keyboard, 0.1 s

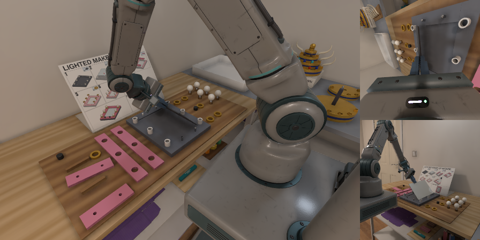R -64 381 622, 49 71 50, -50 70 -51, 3. Base. Camera 534, 0 59 81, 100 0 0

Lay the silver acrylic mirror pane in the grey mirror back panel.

> d2 f2 w1 x3
